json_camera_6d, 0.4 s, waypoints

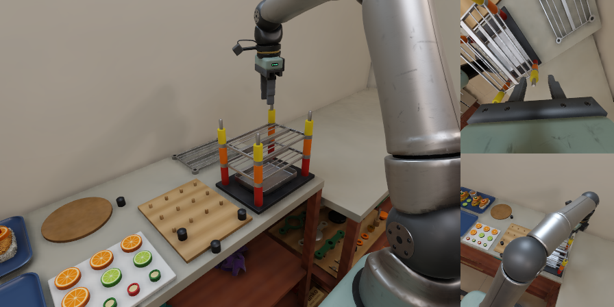R 113 -169 823, 5 88 47, -20 -46 87, 44. Base. Camera 471, -5 -88 -47
{"arm": {"position": [0.113, -0.169, 0.823], "rotation": [-0.977, 0.141, -0.157, -0.205, -0.456, 0.866], "gripper": 0.044}, "base": [0.000, 0.000, 0.000]}

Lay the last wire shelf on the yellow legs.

{"arm": {"position": [0.044, -0.166, 0.867], "rotation": [-0.928, 0.215, -0.303, -0.368, -0.424, 0.827], "gripper": 0.044}, "base": [0.000, 0.000, 0.000]}
